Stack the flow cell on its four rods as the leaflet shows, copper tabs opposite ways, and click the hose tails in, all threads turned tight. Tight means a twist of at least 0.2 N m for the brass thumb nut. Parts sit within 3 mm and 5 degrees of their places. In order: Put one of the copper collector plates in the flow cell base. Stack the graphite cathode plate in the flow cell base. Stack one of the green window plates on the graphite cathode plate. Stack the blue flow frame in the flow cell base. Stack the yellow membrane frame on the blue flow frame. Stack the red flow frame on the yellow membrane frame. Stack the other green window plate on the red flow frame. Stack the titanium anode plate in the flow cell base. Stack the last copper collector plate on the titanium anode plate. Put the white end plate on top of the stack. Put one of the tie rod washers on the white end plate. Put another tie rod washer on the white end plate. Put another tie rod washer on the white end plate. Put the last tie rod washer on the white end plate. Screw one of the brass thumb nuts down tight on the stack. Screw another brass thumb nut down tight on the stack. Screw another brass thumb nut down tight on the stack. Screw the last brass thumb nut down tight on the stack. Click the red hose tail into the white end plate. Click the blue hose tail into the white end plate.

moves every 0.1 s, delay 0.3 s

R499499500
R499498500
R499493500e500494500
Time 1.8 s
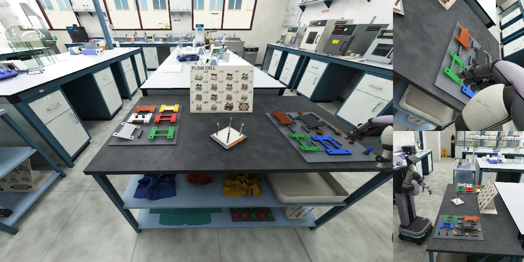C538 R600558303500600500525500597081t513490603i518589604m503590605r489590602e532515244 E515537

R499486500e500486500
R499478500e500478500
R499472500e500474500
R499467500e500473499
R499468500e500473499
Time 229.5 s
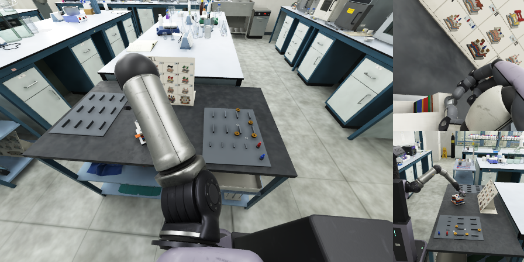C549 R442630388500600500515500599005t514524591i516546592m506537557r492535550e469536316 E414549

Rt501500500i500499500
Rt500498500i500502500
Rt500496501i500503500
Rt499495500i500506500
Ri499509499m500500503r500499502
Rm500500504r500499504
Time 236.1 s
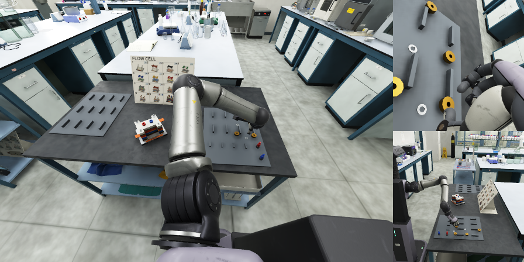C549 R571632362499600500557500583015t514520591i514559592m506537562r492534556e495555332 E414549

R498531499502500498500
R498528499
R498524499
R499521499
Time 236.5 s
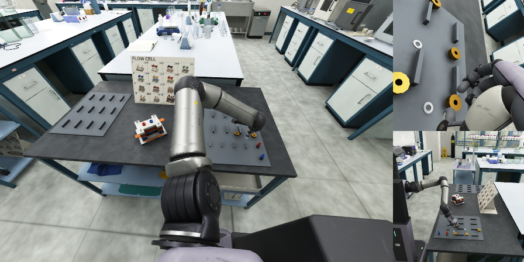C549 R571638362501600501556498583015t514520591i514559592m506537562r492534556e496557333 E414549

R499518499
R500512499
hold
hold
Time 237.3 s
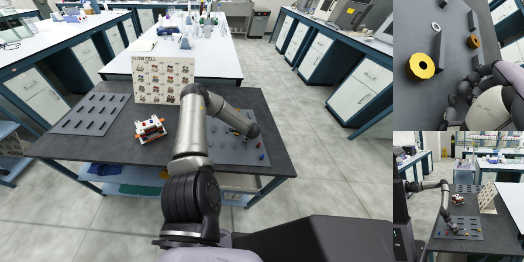C549 R571650362502600503556497583015t514521591i514559592m506537562r492534556e499563334 E414549

Rt501505500i500495500
hold
Ri500495500
Ri501495500
Rt500501500
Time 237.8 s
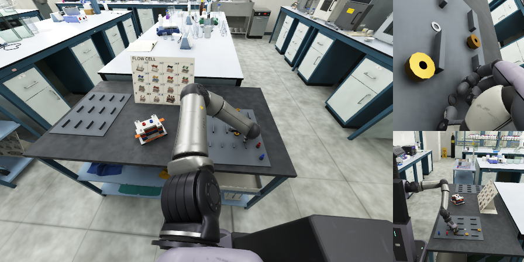C549 R571650362502600503556497583011t514523590i514556591m505536563r492534556e499563334 E414549

Rt500502500i501495500
Rt500503500i500495500
hold
Rt500499500i500499500
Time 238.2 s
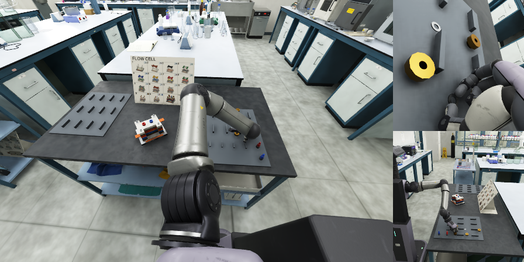C549 R571650362502600503556497583006t515525590i515551591m505536563r492534556e499563334 E414549

Rt500502498i500497498m500500498r500500498
Rm501500497
Rt500504498i500496498r500500497
Rt500504499m500500497
Rm500500497r500500498
Ri501496499r500500498
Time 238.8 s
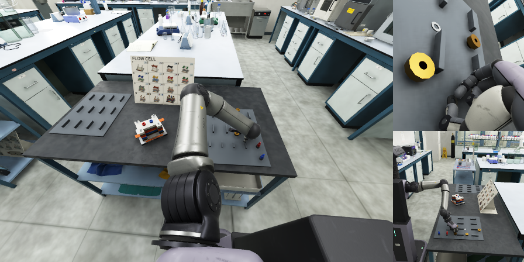C549 R571650362502600503556497583005t515526590i515549591m505536561r492534554e499563334 E414549

hold
Rm500500498r500500498
hold
hold
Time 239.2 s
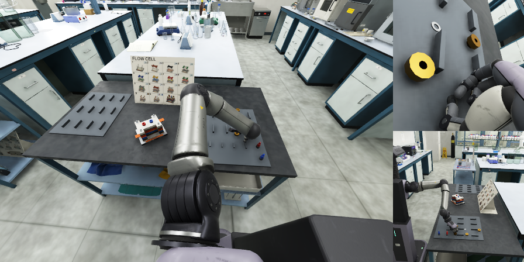C549 R571650362502600503556497582004t515526590i515549592m505536557r492534551e499563334 E414549

R499494499m500501499r500501499
R498489500
R496484501
R492483501
R480483504500498500500
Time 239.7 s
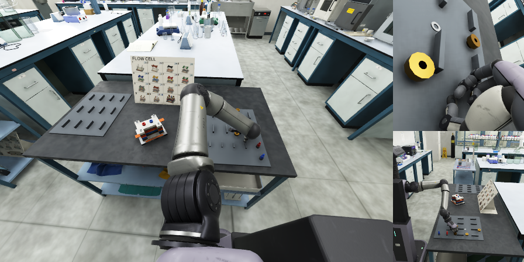C549 R571650362502600502556497582004t515526590i516549592m505537556r492534550e499563334 E414549

R466484507500497500500
R451483511500495500500
R441482512500494500500e468463484
R435481512500493500500e466461479
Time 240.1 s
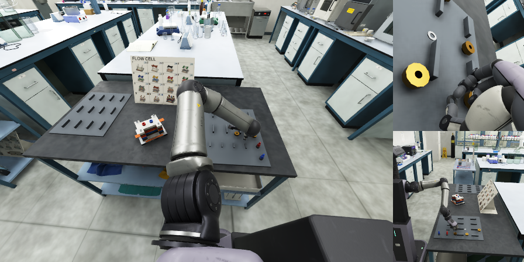C549 R568645362502600503556497583005t514526590i516549592m505537555r492535549e496559333 E414549

R432481511499493501500
R431481509499494501500
R431481507499494501500
R431481506500494500500e468472469
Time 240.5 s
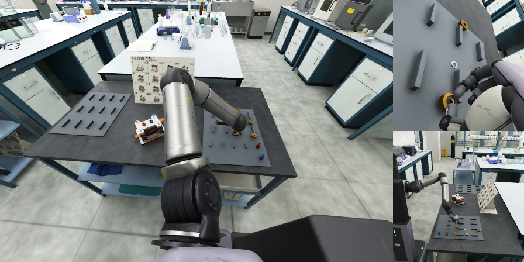C549 R551639366502600503551496586005t514526590i516549592m505537555r492535549e486548329 E414549

R431482504500493500500
R431482503499493500500
R431482502499493501500
R431481501499494501500
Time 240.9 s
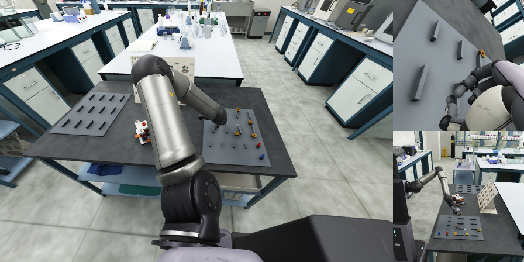C549 R528633369501600502545497589005t514526590i516549592m505537555r492535549e474538319 E414549

R432481498499494501500
R432481496500494500500
R432482495500493500500
R431485493500493500500
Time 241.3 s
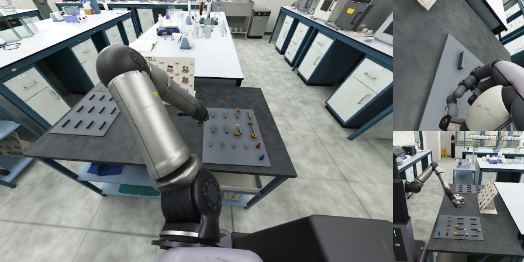C549 R505627371501600502538498593005t514526590i516549592m505537555r492535549e466530308 E414549

R430489492499493500500
R430493490499494501500e494494482
R430496489499494501500e489499485
R430498486500493501500e486503486
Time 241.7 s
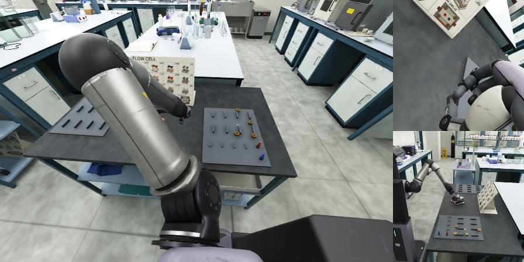C549 R482621369501600501531498595005t514526590i516549592m505537555r492535549e463523297 E414549

R430500485500493500500e487504488
R432501483500493500500e486507490
R436504483499494500500e485509493
R448509485499495501500e484512496
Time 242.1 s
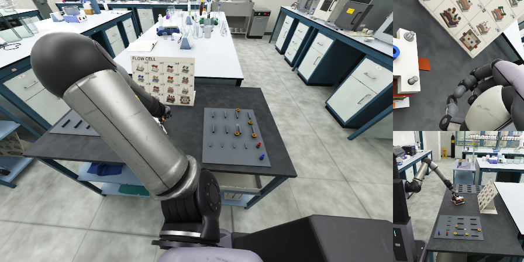C549 R459620366500600501524499597005t514526590i516549592m505537555r492535549e460522291 E414549

R462514488499496501500e485513499
R479512493e490510501
Re495505502
Rt501503499i500497498
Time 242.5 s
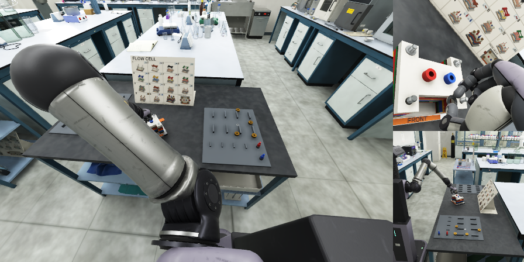C549 R437621361500600500517500599005t514526590i516549592m505537555r492535549e455525288 E414549

Ri500498498m500500501
Rr500500501
Rm500499502
hold
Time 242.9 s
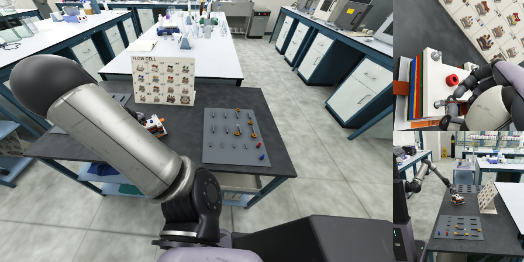C549 R432624359500600500515500599005t514526590i516549592m505537555r492535549e453527288 E414549

hold
R501499499
hold
R501499499
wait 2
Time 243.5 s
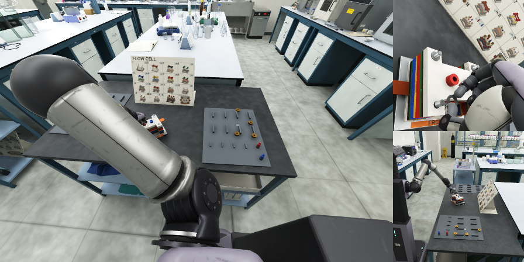C549 R432625359500600500515500599004t515526591i515549591m505536557r492535550e453527288 E414549

hold
R499501499
R498503499
R498505499
R499506500
R500505500
R500505499
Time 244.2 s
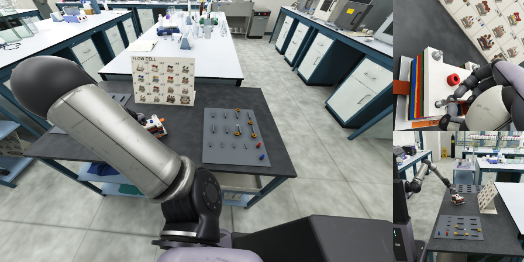C549 R432625359500600500515500599004t515526591i515549591m505536557r492535550e452528288 E414549

R500504499
R500503499
R500502499
R501503499
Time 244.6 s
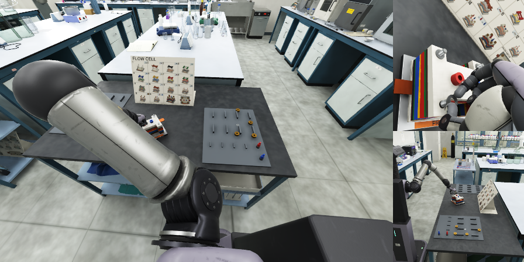C549 R431627359500600500515500599004t515526591i515549591m505536557r492535550e451529289 E414549

R501503499
R501504499
R500505499
R500504499
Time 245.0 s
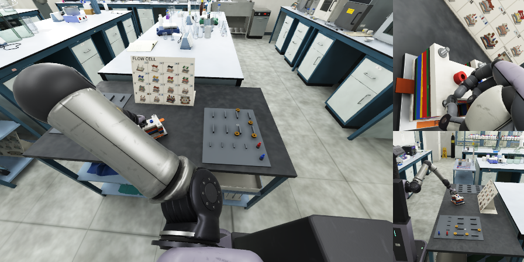C549 R431629359500600500515500599004t515526591i515549591m505536557r492535550e450530289 E414549

hold
hold
hold
Rt499502499i500498500
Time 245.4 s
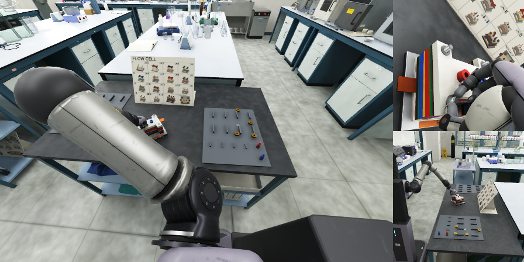C549 R431630359500600500515500599004t515526591i515549591m505536557r492535550e449532289 E414549

Rt500501500i500499500
Rt500499500i500501500
Rt501498500i500502499
Rt500496500i500504500
Ri499506500m500500502r500499502
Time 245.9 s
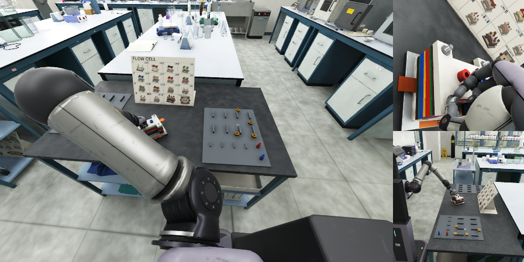C549 R431631359500600500515500599004t515526591i515549592m505536557r492535550e449532289 E414549

Rm500500504r500499504
Ri499504500m500500504r500499504
Rm500500503r500500503
hold
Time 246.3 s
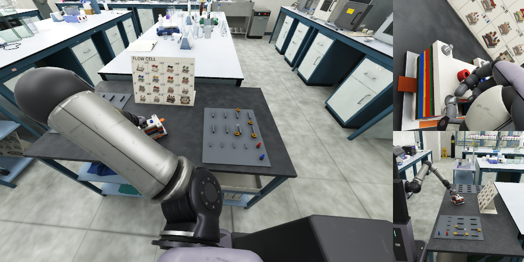C549 R431631359500600500515500599009t515523591i515553591m505536557r492535550e449532289 E414549

hold
hold
Re507497508
Re513495514
Re517493519
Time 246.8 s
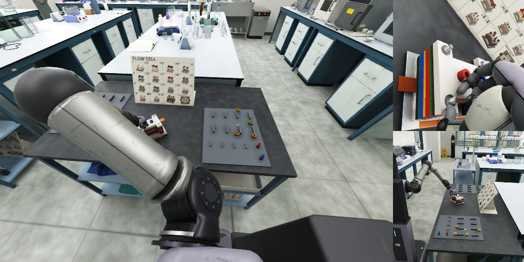C549 R431630359500600500515500599012t515522591i514556591m505536562r492534555e449532289 E414549

Re520493521
Re523494524
R502493500t499498500i499503500e527491522
R506478501i499504500m500500501
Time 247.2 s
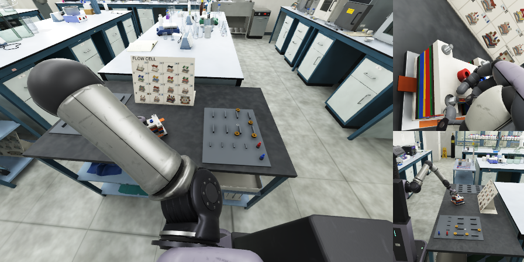C549 R431630359500600499515501599012t515522591i514556591m505536562r492534555e452530292 E414549

R518469503500502500500r500500501
R538473506500506500500i500501500
R556483510500509500500i500499500
R566493513500511500500
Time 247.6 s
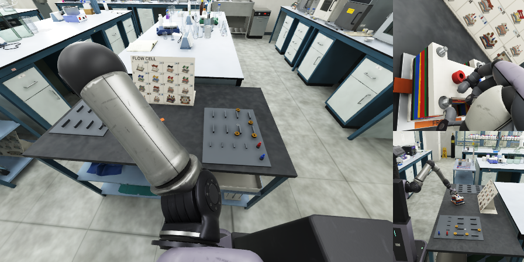C549 R433627359500600500515501599015t514521591i514559592m505536562r492534555e461527298 E414549

R569497514500511500500e515491500
R570499513500511500500
R570499513500511499500
R571501513500511499500
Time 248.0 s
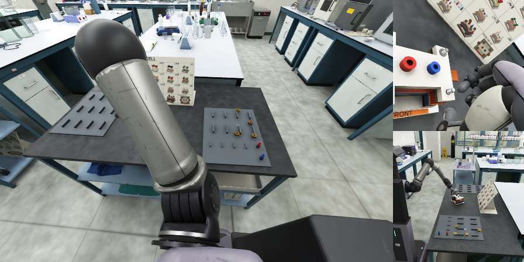C549 R450621363499600500525501597015t514520591i514559592m505536562r492534556e470520299 E414549

R571504513500511499500
R570506513501511500500e498509512
R570508513501511500500e492515515
R570509513500511499500e480525518
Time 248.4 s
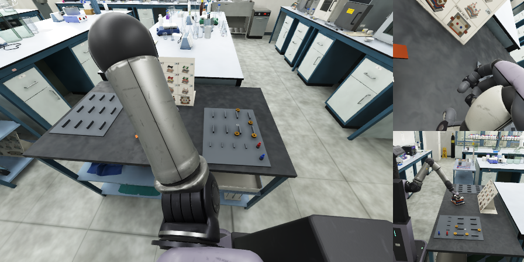C549 R474622368500600499537501593015t514520591i514559592m505536562r492534556e475519300 E414549

R570509513500511499500e476533523
R569508514500511499500e485534527
R569508514501511500500e504529531
R569508514501511500500e521524532
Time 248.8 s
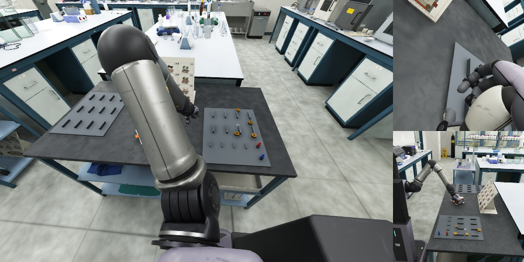C549 R497625373499600499548501588015t514520591i514559592m505536562r492534556e473523305 E414549

R570509514501511500500
R570509514501511499500
R570509514500511499500
R569509514500511499500
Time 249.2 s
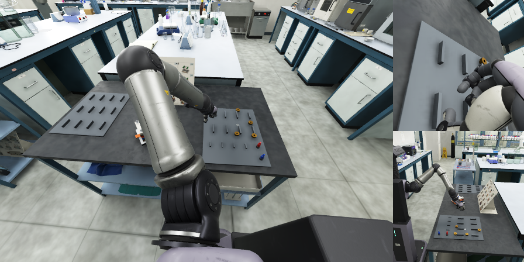C549 R520628378499600500559501581015t514520591i514559592m505536562r492534556e472533315 E414549

R569509513500510499500
R567510513501510499500
R559513511501509499500
R542519508501507500500
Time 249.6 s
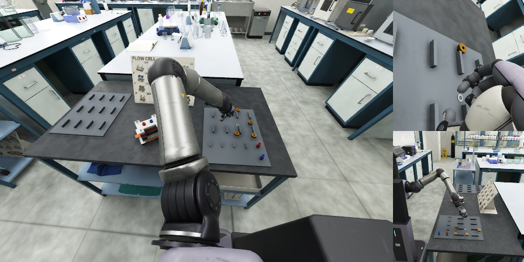C549 R544631383499600500569501573015t514520591i514559592m505536562r492534556e483542325 E414549

R525520504
R511514501
hold
hold
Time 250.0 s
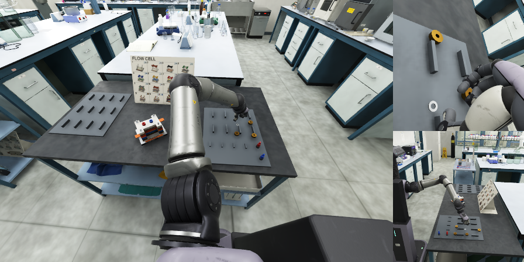C549 R562637387499600500575501566015t514520591i514559592m505536562r492534556e492555332 E414549

hold
hold
hold
hold
R498499499
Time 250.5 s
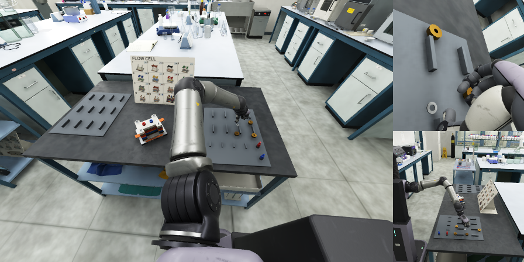C549 R564639387499600500576500565015t514520591i514559592m505536562r492534556e495558333 E414549

hold
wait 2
R499507498501500498500
R498516497502500497500
R498521497502500497500
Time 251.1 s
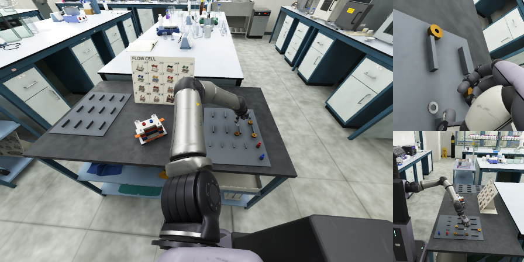C549 R564639387499600500576500565015t514520591i514559592m505536562r492534556e495558333 E414549

R499521498
R499519499
R499517499
R500512498
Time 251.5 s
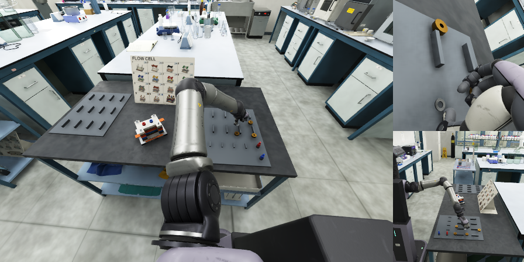C549 R564644387502600502576497565015t514520591i514559592m505536562r492534556e496559333 E414549

hold
hold
hold
hold
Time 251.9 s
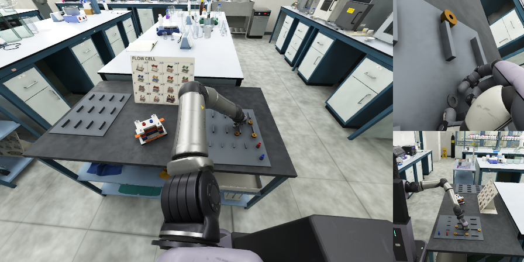C549 R564650387503600502576497565015t514520590i514559592m505536562r492534556e498562334 E414549

Rt501504500i501495500
hold
R499500499
Rt500503500i500495500
Ri500495500
hold
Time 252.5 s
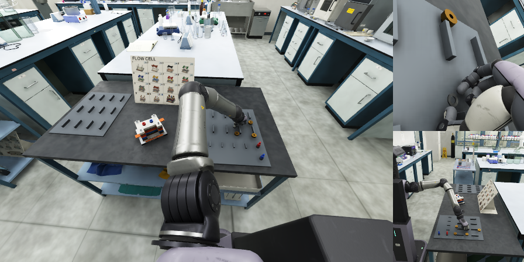C549 R564650387503600502576497565011t514522590i515555591m505536562r492534556e498562334 E414549

Rt500502500i501495500
Rt500503501i501496501
Rt500501501i500500501
Rt500501499i500498499m500500499r500500499
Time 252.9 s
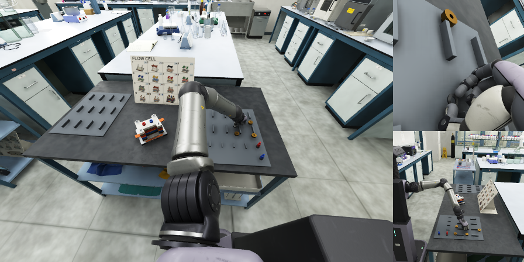C549 R564650387503600502576497565006t515525590i515550591m505536562r492534556e498562334 E414549

Rt500502498i500497497m500500497r500500497
hold
Rt501504498i501495498m500500497
Rt501504499m500500497r500500498
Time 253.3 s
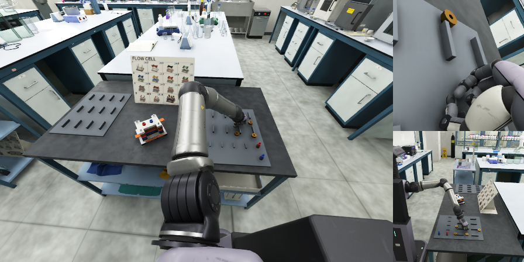C549 R564650387503600502576496565005t514526590i515549592m505536562r492534555e498562334 E414549

hold
hold
R499494499m500500498r500500498
R499489499
R497485499
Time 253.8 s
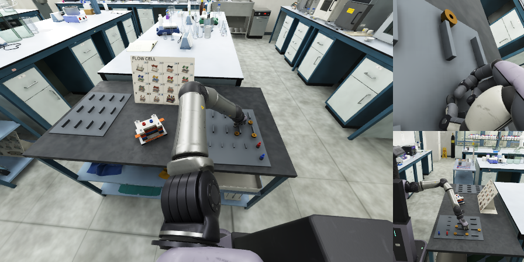C549 R564650387503600502576497565005t515526590i515549592m506536558r492534552e498562334 E414549

R493483497m500501499r500501499
R482483496500497500500
R469484494500494500500e478480493
R454484492500491500500e470476490
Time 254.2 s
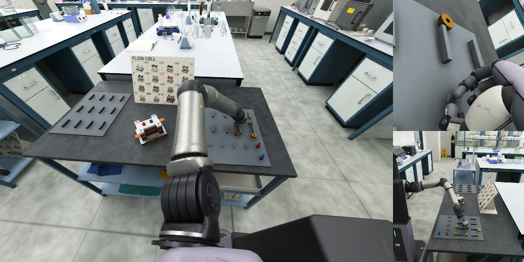C549 R563647387502600502576497565005t515525591i515548592m506536556r492534550e497560333 E414549

R443483491499490500500
R436482490499489500500
R434482489499488501500
R433482488499488501500
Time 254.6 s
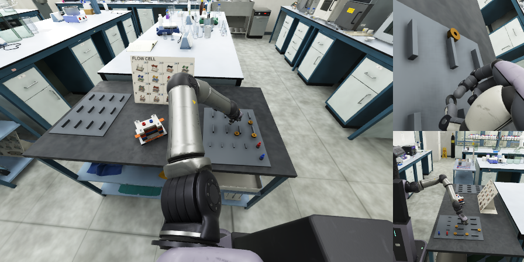C549 R553641385502600503571496570005t515525591i515548592m506537555r492535549e491554331 E414549

R433482489499488501500
R433482489499488500500e468475470
R434482489499487500500e474474469
R434481489499487500500
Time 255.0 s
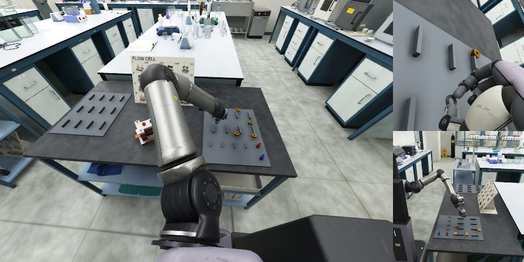C549 R531635382502600502561497579005t515525591i515548592m506537555r492535549e477545325 E414549

R434481489499488501500
R434481490499488501500e500468471
R434481490500488501500e511466474
R435481490500488501500e522467478
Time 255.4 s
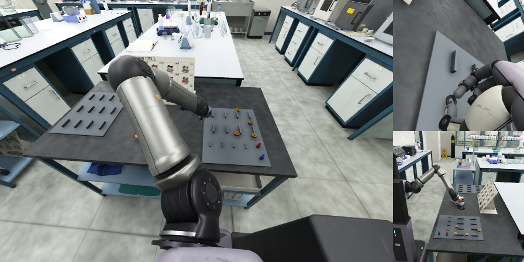C549 R509629379501600502549498587005t515525591i515548592m506537555r492535549e466537314 E414549

R435482490500488501500t500504499r499500499e527470484
R434485490499487500500i500498500e523478489
R443489491499489500500t499503501i500498501m500499507r500499506
R463494494t500503501i500498502
